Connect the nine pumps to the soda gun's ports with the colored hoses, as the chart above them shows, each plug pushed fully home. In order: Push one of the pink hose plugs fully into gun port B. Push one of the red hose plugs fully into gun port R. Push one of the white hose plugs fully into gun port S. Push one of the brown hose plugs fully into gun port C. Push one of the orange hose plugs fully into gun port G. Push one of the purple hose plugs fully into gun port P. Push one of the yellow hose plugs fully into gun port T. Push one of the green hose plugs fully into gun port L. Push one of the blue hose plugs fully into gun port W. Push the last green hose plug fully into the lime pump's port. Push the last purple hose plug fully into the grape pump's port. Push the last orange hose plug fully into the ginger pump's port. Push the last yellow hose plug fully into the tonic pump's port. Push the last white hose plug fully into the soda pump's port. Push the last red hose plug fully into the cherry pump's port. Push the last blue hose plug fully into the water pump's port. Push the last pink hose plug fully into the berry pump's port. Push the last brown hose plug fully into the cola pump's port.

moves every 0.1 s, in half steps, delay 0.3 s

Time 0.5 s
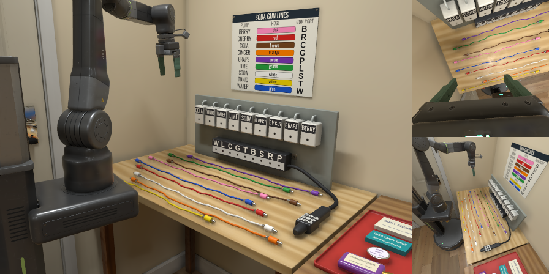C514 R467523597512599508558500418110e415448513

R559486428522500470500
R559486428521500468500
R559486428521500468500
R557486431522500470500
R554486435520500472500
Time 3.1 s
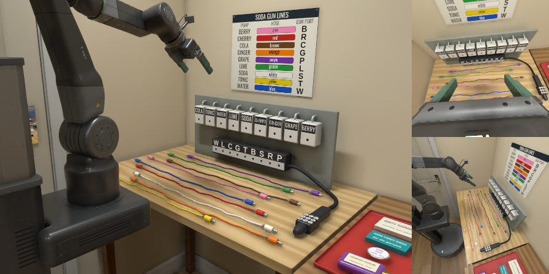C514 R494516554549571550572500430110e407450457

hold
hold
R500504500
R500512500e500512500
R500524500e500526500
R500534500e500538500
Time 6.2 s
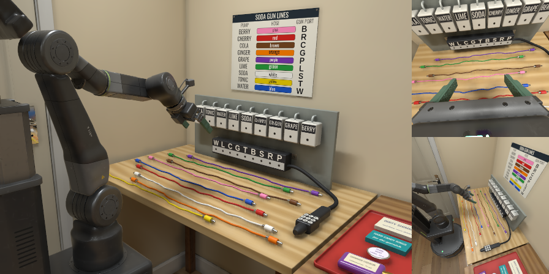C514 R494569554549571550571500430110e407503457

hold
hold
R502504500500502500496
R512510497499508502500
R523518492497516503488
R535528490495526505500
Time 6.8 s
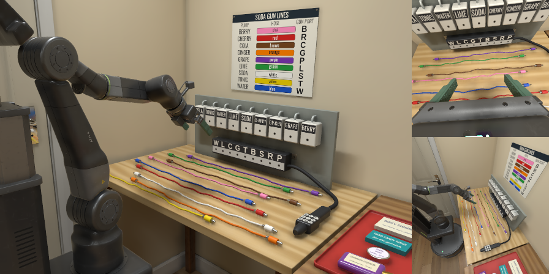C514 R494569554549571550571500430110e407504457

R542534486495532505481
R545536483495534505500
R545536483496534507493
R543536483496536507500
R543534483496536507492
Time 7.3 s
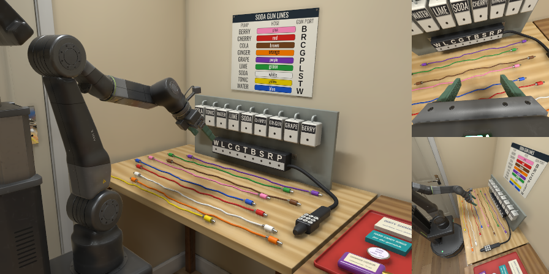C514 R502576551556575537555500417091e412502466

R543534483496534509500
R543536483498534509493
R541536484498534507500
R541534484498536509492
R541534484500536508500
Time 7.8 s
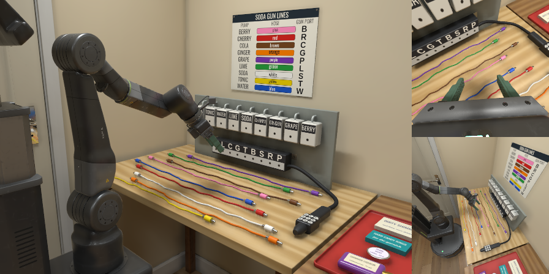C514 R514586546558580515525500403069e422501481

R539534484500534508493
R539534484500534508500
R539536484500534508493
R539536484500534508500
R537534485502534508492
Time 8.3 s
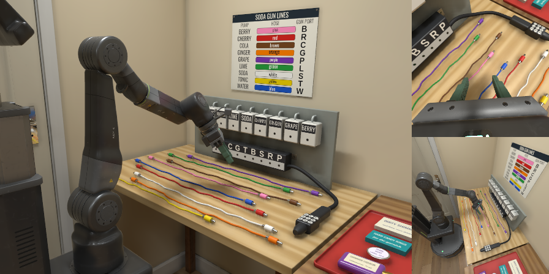C514 R525595542553585496493500400054e433503494

R538534487504534507500
R538534487504534507493
R538534487504534507500
R538532487504534507494
R536530487504532507500
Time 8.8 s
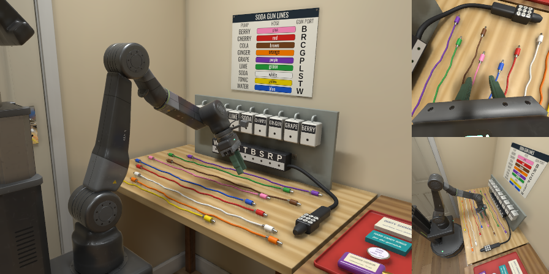C514 R536605538542589482461500408032e447508505

R532530488504530507496
R526524489503524505500
R519516493503518503500
R509508496502510500500
R501502498
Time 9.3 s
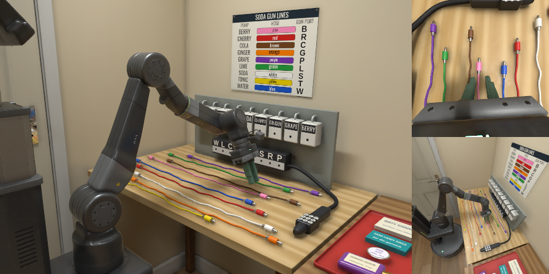C514 R546614534529592475436499423022e460514511

hold
R498498500500500500500
hold
R498500500500500500497
R498510500
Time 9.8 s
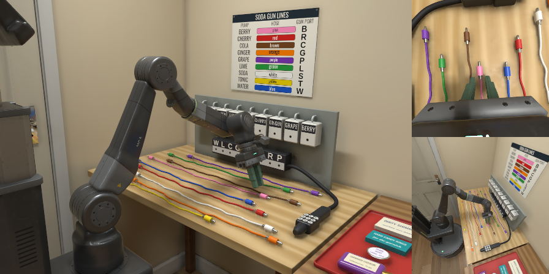C514 R548616534527593474431500428022e462515512

R498522500500500500496
R498530500
R498530499502500501500
R498524499
R500516498
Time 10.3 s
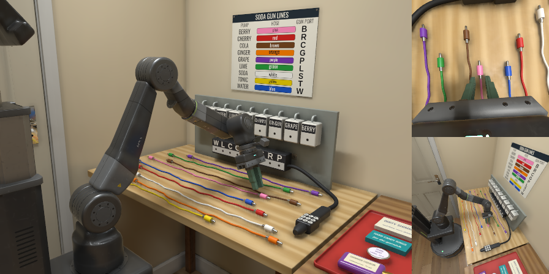C514 R548619534527593474431500428018e463516513

R498508500
R498502500
hold
R500500498500500500482
hold
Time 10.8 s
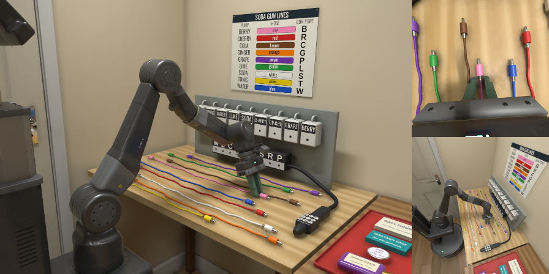C514 R548624534526593475431500428018e465517514

hold
R498498500
hold
hold
hold
hold
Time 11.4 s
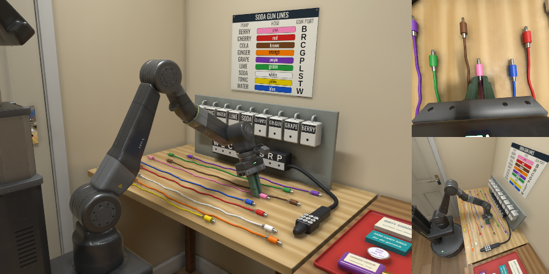C514 R548624534526593475431500428008e465518514

hold
hold
R498496499
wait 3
R498480500500490498500
R499462502500480498500
R495456512500472500500
R491464521500466500500
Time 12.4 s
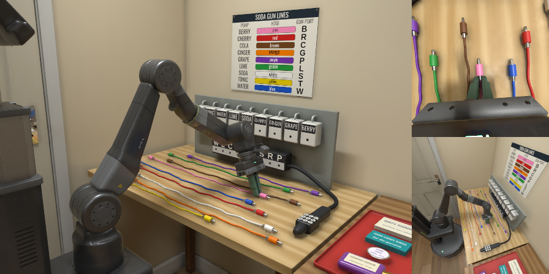C514 R548624534526593475431500427007e464517514

R489470530500462500500
R485476532500462500500
R484482537500462500500
R483486539500462500500
R481486540502462500500
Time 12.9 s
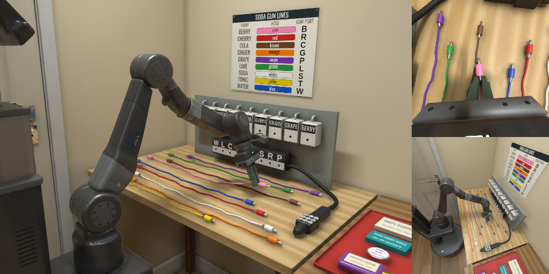C514 R546614539533593484456500410007e457513510

R481486540502462500500
R481486540500462500500
R481486540500462502500
R481486540502462500500
R481486540502464500500
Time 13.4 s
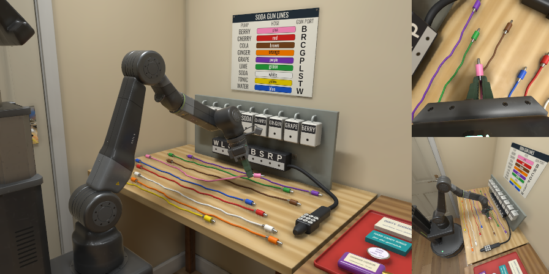C514 R542611550537593496490500400007e452511509

R481486540500464500500
R481488540500462500500
R483490539500462500500
R487490540500462500500
R492494543500462502500
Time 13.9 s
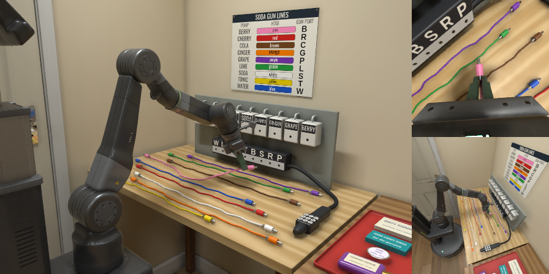C514 R537607561536593510525500403007e449510509

R496500544502462501500
R505508546502464500500
R513512546502466500500
R513512538500472500500
R510508524500480500500
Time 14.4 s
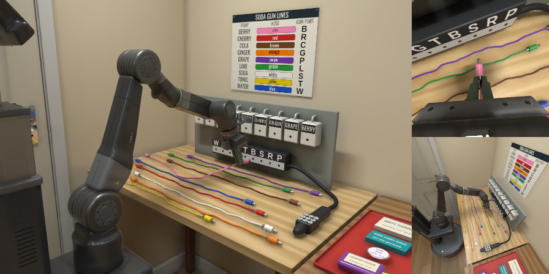C514 R535607573530593522558501418007e451511512

R505504511502490500500
hold
hold
R500498500500500498500
hold
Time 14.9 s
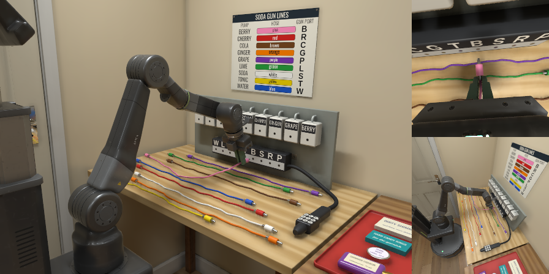C514 R538609581525593528572501431007e455514516

R498498499
R500498500
R508498508498500500500
R516500517497500503500
R517500519
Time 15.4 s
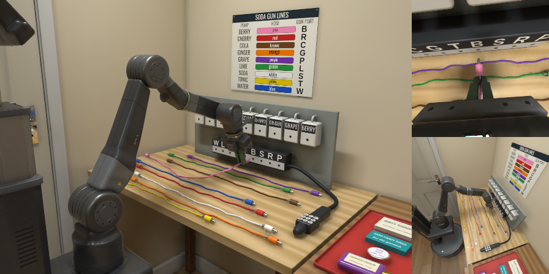C514 R538609581526593528572501431007e455514516

R516498515
R514496513
R514498513
R514498515
R517500519503500495500
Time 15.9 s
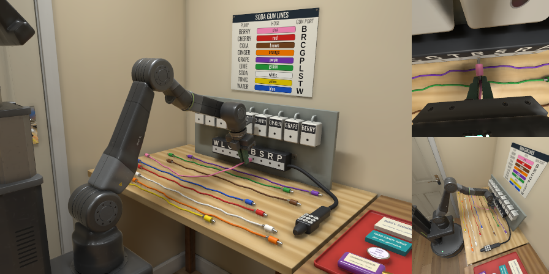C514 R542609585525593526572500431007e459517520

R520500522
R523500525
R523500525
hold
hold
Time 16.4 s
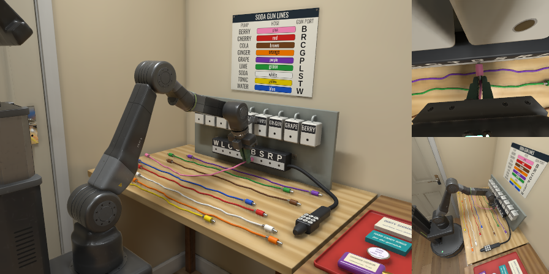C514 R544609587524594525572500430007e462520523

R511498512
R505498505505498495500
R500498502
R498498499501500498514
R498498499502500500500
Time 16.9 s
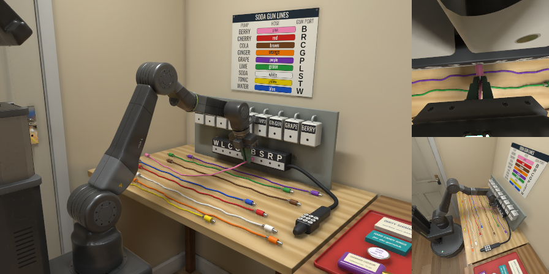C514 R545610587524594525572500431007e461519523

hold
hold
hold
hold
hold
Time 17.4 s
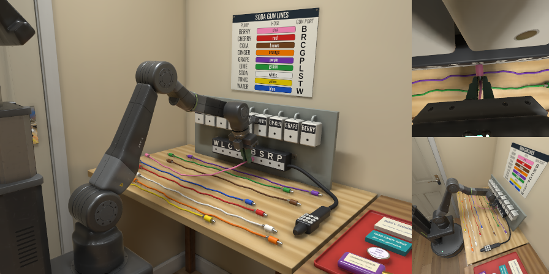C514 R545610587524594526572500431021e461519522

hold
R489482488500508500500
R482466476500518500500
R477454464500528498500
R479456456500534500500
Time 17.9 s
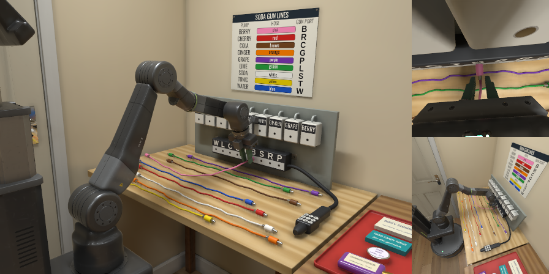C514 R544609586525593525571500429021e460518521

R487470446500538500500
R497490435500538500500
R501506428500538500500
R502510425500538498500
R502512423500538498500
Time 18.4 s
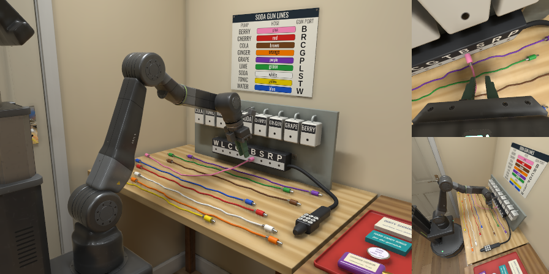C514 R540600573532593516546500411021e452512513

R501514421500538500500
R501516421500538500500
R500514422498538500500
R500514422498536499500
R499514420500536498500
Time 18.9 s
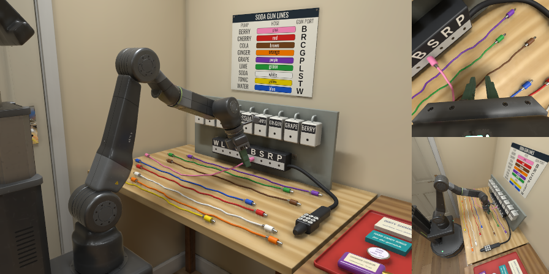C514 R540604553536593504511500401021e449509506

R499514420500538500500
R500514422500538500500
R500516424498538500500
R498516422498538500500
R498514422500538498500
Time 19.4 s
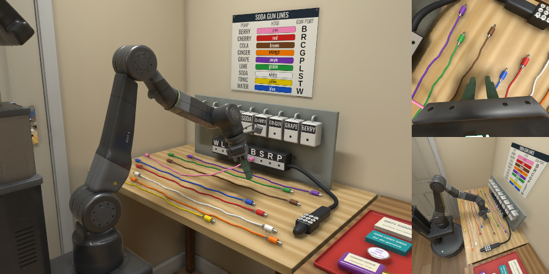C514 R540608532536593491476500403021e449507501

R498514422500538498500
R498514424498536500500
R497514429498534500500
R498510443500528498500
R498508459500520498500
